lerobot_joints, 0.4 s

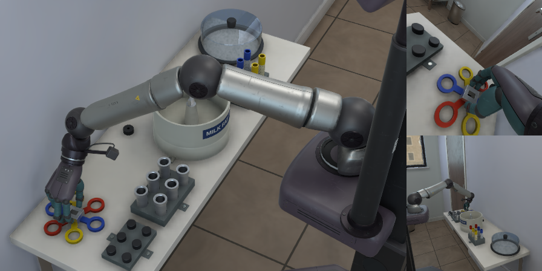R joints -27 76 2 45 -138 -57 81, 590 405 26, 0 0 -100, -22 98 0, 36, tips 15 21 124, 24 71 125, 6 72 125, -10 40 66, -21 39 59. Torso joints 716. Base. Camera -320 1060 1365, 43 -56 -71, -80 -60 0
{"j1.pos": -26.9, "j2.pos": 76.1, "j3.pos": 1.7, "j4.pos": 44.9, "j5.pos": -137.9, "j6.pos": -56.5, "j7.pos": 81.3, "grip.pos": 37, "thumb_x.pos": 15.4, "thumb_y.pos": 21.2, "thumb_z.pos": 124.1, "index_x.pos": 23.6, "index_y.pos": 71.3, "index_z.pos": 125.3, "middle_x.pos": 5.9, "middle_y.pos": 72.2, "middle_z.pos": 125.0, "ring_x.pos": -9.8, "ring_y.pos": 40.0, "ring_z.pos": 66.0, "little_x.pos": -21.2, "little_y.pos": 38.9, "little_z.pos": 59.1, "t1.pos": 715.8, "forward.pos": 0.0, "left.pos": 0.0, "turn_left.pos": 0.0}

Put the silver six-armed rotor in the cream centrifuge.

{"j1.pos": -26.9, "j2.pos": 76.7, "j3.pos": 1.6, "j4.pos": 44.6, "j5.pos": -137.7, "j6.pos": -56.3, "j7.pos": 81.0, "grip.pos": 31, "thumb_x.pos": 15.5, "thumb_y.pos": 25.7, "thumb_z.pos": 123.7, "index_x.pos": 23.7, "index_y.pos": 65.9, "index_z.pos": 124.9, "middle_x.pos": 5.9, "middle_y.pos": 67.3, "middle_z.pos": 125.0, "ring_x.pos": -10.1, "ring_y.pos": 40.1, "ring_z.pos": 66.3, "little_x.pos": -20.8, "little_y.pos": 38.9, "little_z.pos": 59.0, "t1.pos": 715.8, "forward.pos": -0.1, "left.pos": -0.1, "turn_left.pos": 0.0}
